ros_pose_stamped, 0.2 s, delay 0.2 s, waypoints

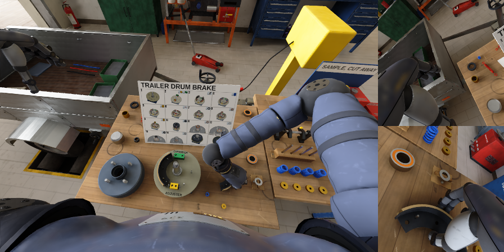R 287 -165 879, 0 0 -100, -28 -96 0, 34, tips 15 22 124, 23 70 125, 6 71 125, -10 40 66, -21 39 60. L 430 424 1255, 0 0 -100, -100 0 0, 96, tips 15 12 123, 21 -106 124, 4 -106 125, -13 -107 122, -28 -104 102. Base. Head 4 56. Camera 121 5 1500, 56 4 -83, 7 -100 0
right_pose: {position: {x: 0.2871, y: -0.1650, z: 0.8791}, orientation: {x: -0.990, y: 0.142, z: -0.002, w: 0.001}}
right_gripper: {position: 0.0343}
right_thumb: {thumb_x: 0.0148, thumb_y: 0.0216, thumb_z: 0.1242}
right_index: {index_x: 0.0233, index_y: 0.0704, index_z: 0.1251}
right_middle: {middle_x: 0.0062, middle_y: 0.0714, middle_z: 0.1248}
right_ring: {ring_x: -0.0097, ring_y: 0.0402, ring_z: 0.0660}
right_little: {little_x: -0.0210, little_y: 0.0388, little_z: 0.0597}
left_pose: {position: {x: 0.4298, y: 0.4238, z: 1.2551}, orientation: {x: 0.707, y: -0.707, z: 0.000, w: 0.000}}
left_gripper: {position: 0.0960}
left_thumb: {thumb_x: 0.0150, thumb_y: 0.0120, thumb_z: 0.1231}
left_index: {index_x: 0.0211, index_y: -0.1057, index_z: 0.1242}
left_middle: {middle_x: 0.0040, middle_y: -0.1062, middle_z: 0.1253}
left_ring: {ring_x: -0.0126, ring_y: -0.1069, ring_z: 0.1215}
left_little: {little_x: -0.0282, little_y: -0.1044, little_z: 0.1022}
base: {forward: 0.0000, left: 0.0000, turn_left: 0.000}
head: {pan: 0.072, tilt: 0.978}

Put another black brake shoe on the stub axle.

right_pose: {position: {x: 0.2880, y: -0.1652, z: 0.8767}, orientation: {x: -0.989, y: 0.146, z: 0.002, w: 0.002}}
right_gripper: {position: 0.0277}
right_thumb: {thumb_x: 0.0148, thumb_y: 0.0256, thumb_z: 0.1242}
right_index: {index_x: 0.0233, index_y: 0.0663, index_z: 0.1251}
right_middle: {middle_x: 0.0062, middle_y: 0.0674, middle_z: 0.1248}
right_ring: {ring_x: -0.0098, ring_y: 0.0397, ring_z: 0.0657}
right_little: {little_x: -0.0207, little_y: 0.0387, little_z: 0.0597}
left_pose: {position: {x: 0.4304, y: 0.4247, z: 1.2548}, orientation: {x: 0.707, y: -0.707, z: 0.000, w: 0.000}}
base: {forward: -0.0006, left: 0.0000, turn_left: 0.001}
head: {pan: 0.075, tilt: 0.978}
